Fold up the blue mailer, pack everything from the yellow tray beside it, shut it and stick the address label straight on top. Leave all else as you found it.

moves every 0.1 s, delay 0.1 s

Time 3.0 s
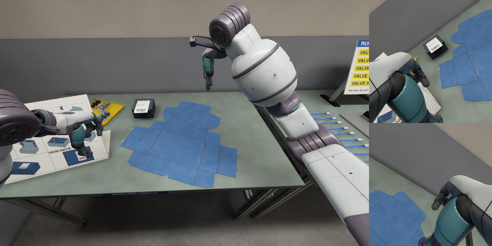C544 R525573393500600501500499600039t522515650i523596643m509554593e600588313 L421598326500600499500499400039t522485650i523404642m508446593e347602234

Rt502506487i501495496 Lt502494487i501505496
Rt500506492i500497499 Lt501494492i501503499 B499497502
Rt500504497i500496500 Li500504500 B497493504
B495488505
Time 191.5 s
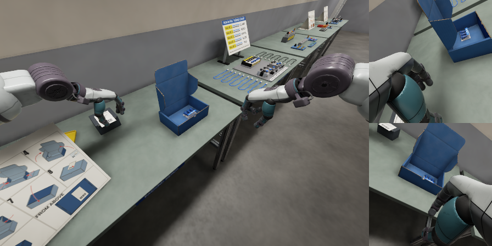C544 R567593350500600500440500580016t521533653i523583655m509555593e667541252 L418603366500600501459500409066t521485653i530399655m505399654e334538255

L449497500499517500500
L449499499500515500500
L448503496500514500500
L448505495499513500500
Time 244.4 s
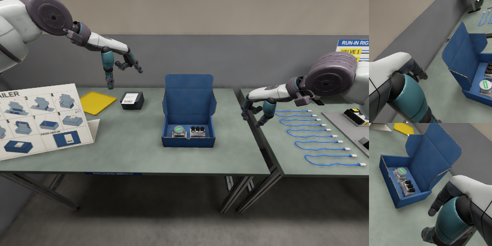C544 R567592350500600500440500580016t521533653i523583655m509555593e667541252 L442564381506600507436509424083t521513652i522372653m509446593e345530276

R479483522499509504500 L518500495500501501500t500492501i499506501
R471478530498511506500 L517501496t500490501i499507500
R470478531498512506500 Lt500489500i500507499
R470478531498513506500 Lt500489500i500506499
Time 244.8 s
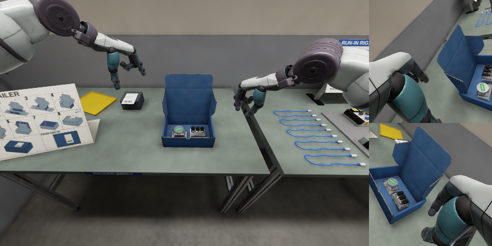C544 R557585359493600497451499587016t521533653i523583655m509555593e663541262 L448564380505600507435509424069t522504653i521383656m509446593e346530279

R470476530499513506500e481493536 Lt500489500i500506499
R470477529499512506500e480490534 Lt500489500i500508500
R471477529499512506500 Lt500489500i500510500
R471477530499512506500 Lt500490500i500511500
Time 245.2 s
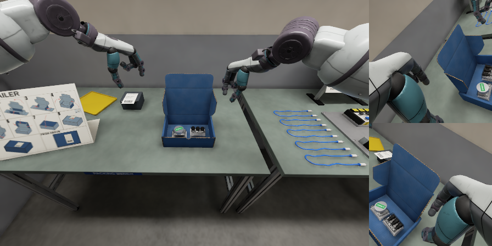C544 R544575372483598497468498595016t521533653i523583655m509555593e655538278 L448564380505600507435509424051t522490653i521392655m509446593e346530279

R471479530499512506500 Lt500501500i500501500
R470477530499513506500 Lt500497500i500504500m500500498
R470477529499513506500 Lt500501500i500502500m500499500
R470477529499512506500e472489529 Lt500496500i500505500
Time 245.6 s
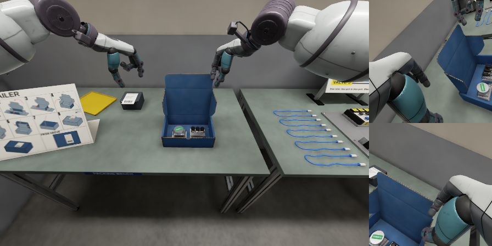C544 R529563387472596498489499599016t521533653i523583655m509555593e641535296 L448564380505600507435509424042t522485653i521400655m509446592e346530279

R471478529499512506500e472488527 Lt500500499i500501500m500500501
R480484520500509504500 Lt500495500i501504500m500500499
R492494508 Lt500499500i500501500m500501500
R500498501 Lt500498500i500502500
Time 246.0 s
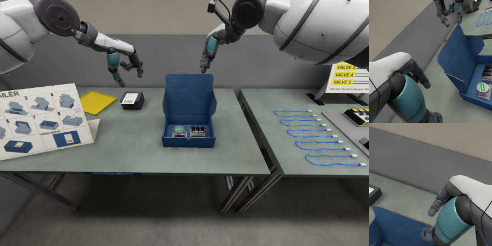C544 R520556396466594500501500600016t521533653i523583655m509555593e633531304 L448564380505600507435509424037t522482653i522403655m509446592e347530278

Li499500500m500500501
hold
hold
R499501501
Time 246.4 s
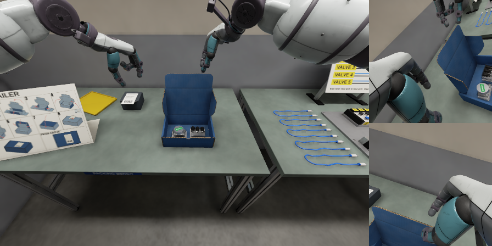C544 R520556396466594501501499600016t521533653i523583655m509555593e632531304 L448564380505600507435509424036t522481653i521403655m509446593e346530279

R499501501
L500500500
L500500500
hold
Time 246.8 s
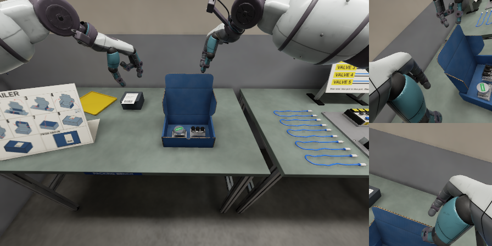C544 R520557396466594501501499600016t521533653i523583655m509555593e632531304 L447564380505600507435509424036t522481653i521403655m509446593e346530279

hold
R500508502499500500500
R500516504498500500500
R500520503
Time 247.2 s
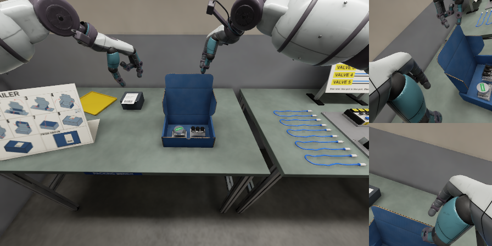C544 R520559396466594500501500600016t521533653i523583655m509555593e632531304 L447564380505600507435509424036t522481653i521403655m509446593e346530279

R500520501
R500521500
R500519499e501506499
R500512499
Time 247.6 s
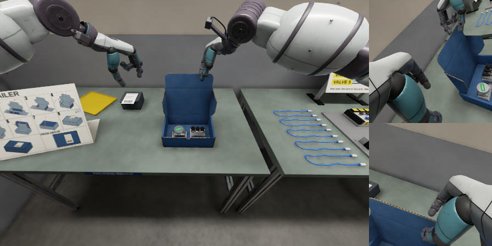C544 R520569397466594499501501600016t521533653i523583655m509555593e632536304 L447564380505600507435509424036t522481653i521403655m509446593e346530279

hold
hold
Rt500503500i500498500
Rt500506500i500495500
Ri500495500
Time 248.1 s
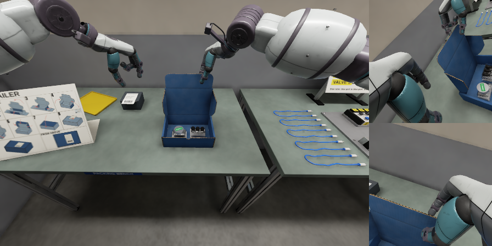C544 R520570397466594499501501600015t521533653i523583655m509555593e633537304 L447564380505600507435509424036t522481653i521403655m509446593e346530279

Rt500505500i501494500
Rt500505500i501494500
Rt500505500i501495500
Rt500505500i501494500
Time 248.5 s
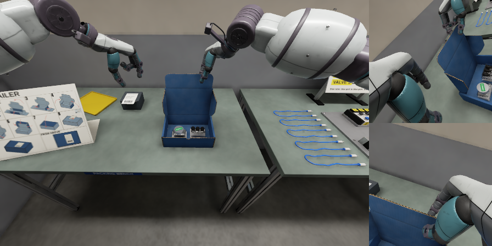C544 R520570397466594499501501600004t522541654i524575655m509555593e633537304 L447564380505600507435509424036t522481653i521403655m509446593e346530279

Rt500505500i501495500
Rt499505500i500495500
Rt499505500i500494500
Rt500505500i500495500
